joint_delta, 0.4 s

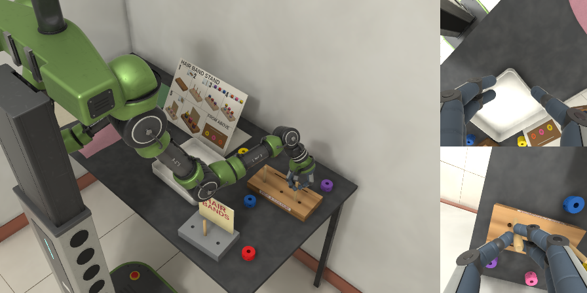R joints 12 21 77 -32 -74 -126, 614 -391 938, -1 1 -100, -43 90 1, 0, tips 0 -7 144, 12 8 146, -12 6 145. L joints -17 -20 132 -34 -91 -125, 360 201 993, 0 0 -100, 71 71 0, 50, tips 0 34 145, 12 -33 146, -12 -33 146. Torso joints 746. Base. Camera -394 -983 2214, 52 51 -69, 70 -71 0

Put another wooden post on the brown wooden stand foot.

R495557395486542533500t500506497i500494498m500496498 L500499501500500500499t500500500i500500500m500500500 B500500500
